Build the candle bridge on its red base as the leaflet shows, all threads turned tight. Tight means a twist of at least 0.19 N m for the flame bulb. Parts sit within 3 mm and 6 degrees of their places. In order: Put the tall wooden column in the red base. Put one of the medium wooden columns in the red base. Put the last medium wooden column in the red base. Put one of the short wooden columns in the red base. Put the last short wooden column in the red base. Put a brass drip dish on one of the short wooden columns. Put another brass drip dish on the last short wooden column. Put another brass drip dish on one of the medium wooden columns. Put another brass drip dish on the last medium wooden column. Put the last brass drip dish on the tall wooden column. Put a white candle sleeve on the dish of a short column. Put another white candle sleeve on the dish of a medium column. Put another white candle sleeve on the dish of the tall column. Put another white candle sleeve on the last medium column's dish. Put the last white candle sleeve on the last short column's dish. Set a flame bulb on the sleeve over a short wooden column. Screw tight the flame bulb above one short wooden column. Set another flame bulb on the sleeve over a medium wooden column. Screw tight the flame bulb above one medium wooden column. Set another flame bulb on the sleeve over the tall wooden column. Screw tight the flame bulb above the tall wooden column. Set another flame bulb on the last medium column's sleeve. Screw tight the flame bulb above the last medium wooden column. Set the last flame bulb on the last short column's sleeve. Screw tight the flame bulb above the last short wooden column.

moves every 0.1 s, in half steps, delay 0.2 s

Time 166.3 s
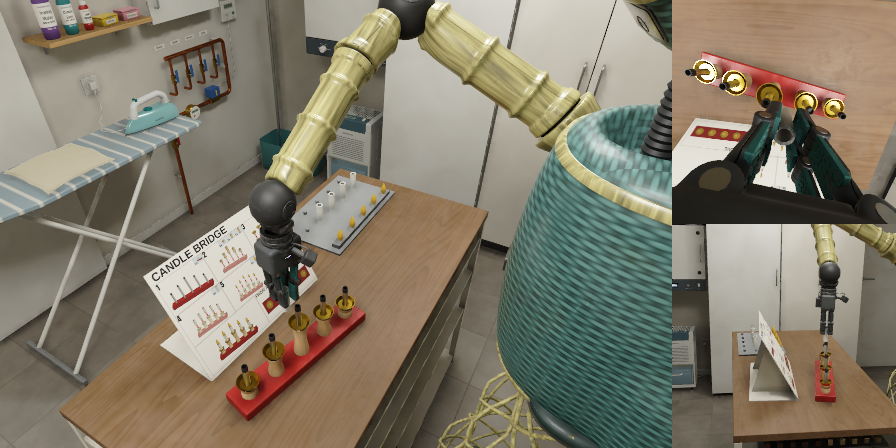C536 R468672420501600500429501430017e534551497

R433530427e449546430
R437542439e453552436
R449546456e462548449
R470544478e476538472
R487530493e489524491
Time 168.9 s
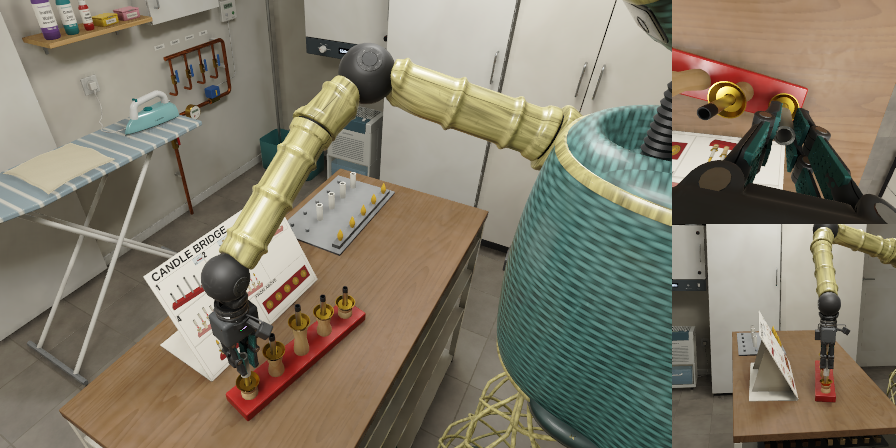C536 R449699402501600498429499430017e516574478

R502516500
hold
hold
R500500500500500500515
hold
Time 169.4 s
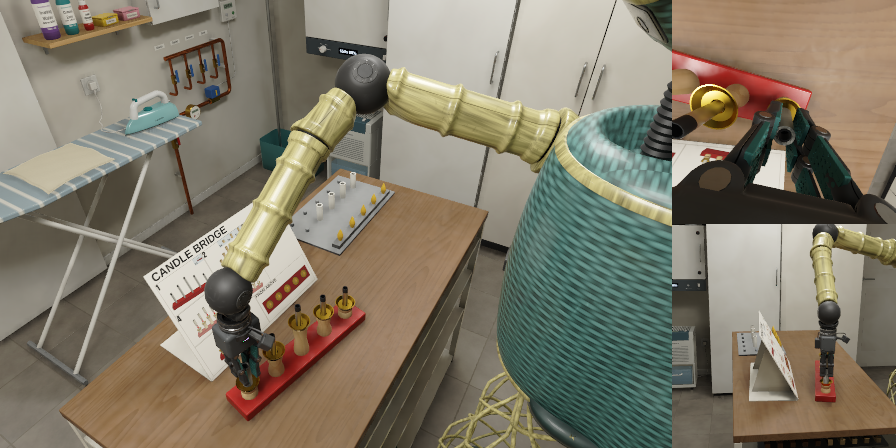C536 R449705402501600498429499430017e514579476

hold
R500500500
R500496500
R500480500
R500460500
R504440504e513464513
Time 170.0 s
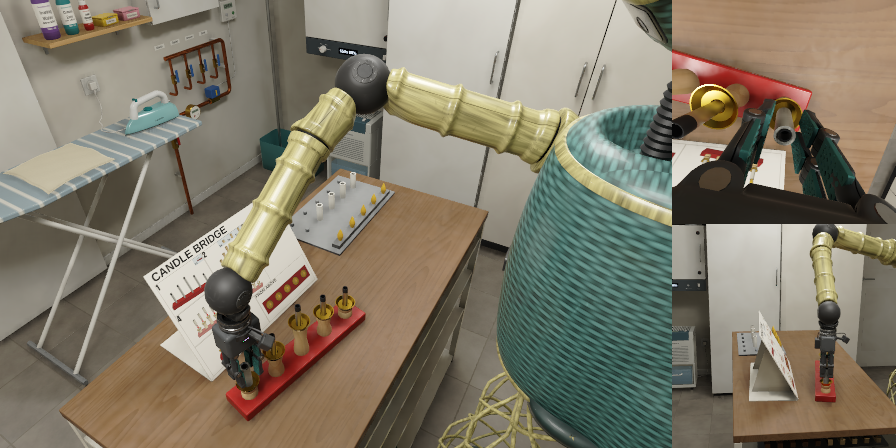C536 R449705402501600498429499430033e515578477

R511428511e520456524
R525432534502500500500e529448538
R540442559e540444555
R548452576e547446570
R551460586e550454576
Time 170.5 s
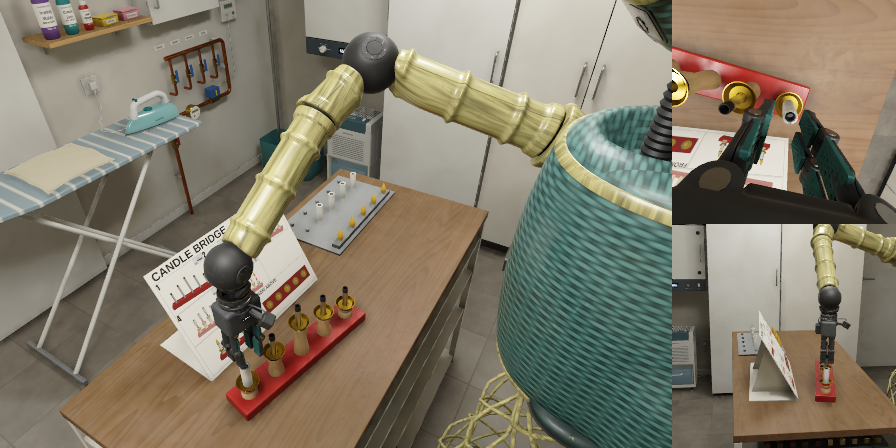C536 R453689407500600499429499430033e522565485

R551468592e552462576
R549476594e556468577
R545482596e555476572
R543484598502500498500e557480573
R540490599e557486571
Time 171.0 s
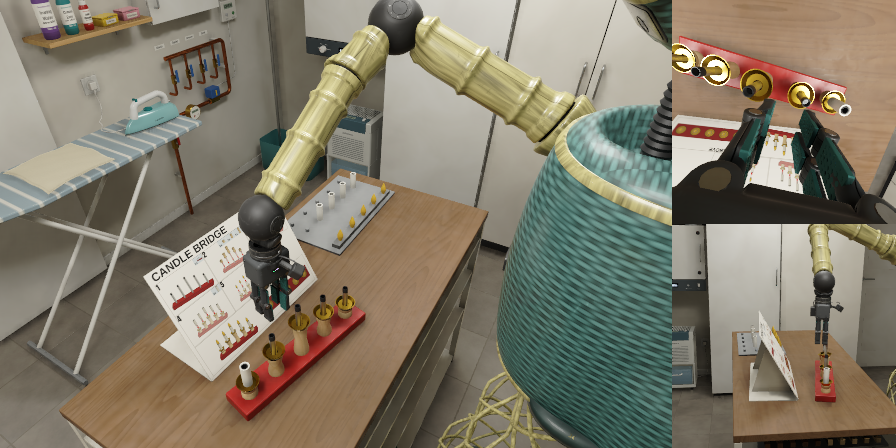C536 R467679430500600498429499430033e537554505

R538492601e559488569
R534494601e561492567
R532498601e561496565
R532500603e561502563
R528500602e562502559
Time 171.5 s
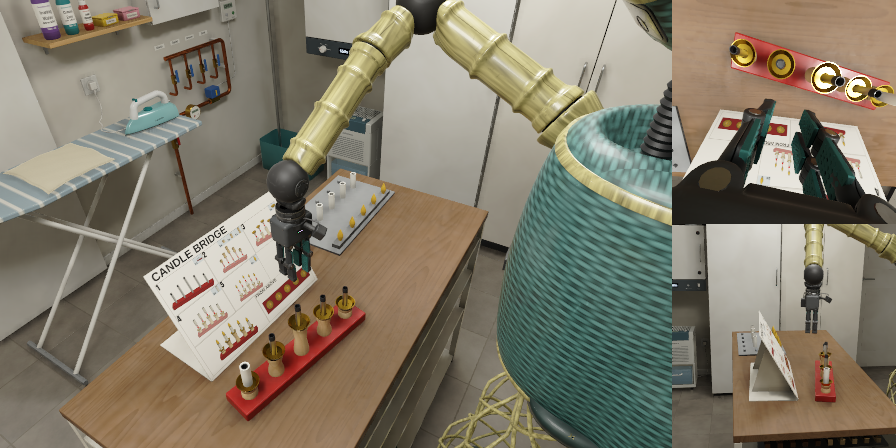C536 R477677457500600499429499430033e554551524

R526504604502500500500e560506555
R526506604e560508553
R522508604e558514551
R520510604e556518549
R518512602e553520544
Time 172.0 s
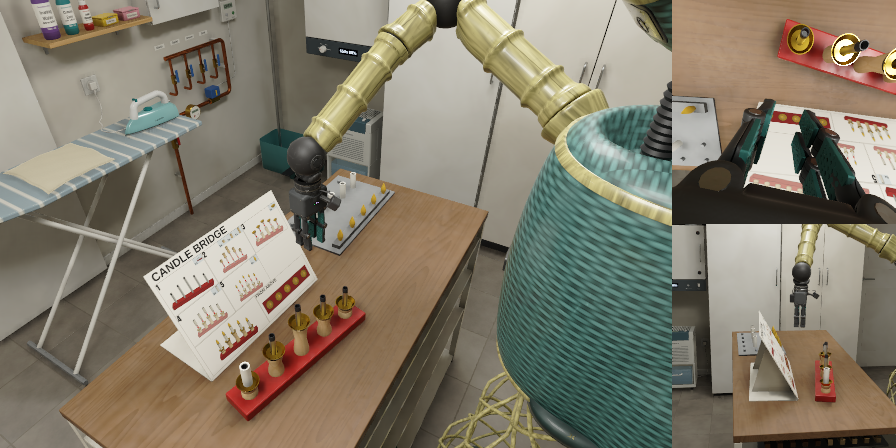C536 R485678485500600499429499430033e571553539

R516514604502500498500e549520540
R512516603e543524535
R510518603e543528535
R508520603e538528531
R506522603e536528529
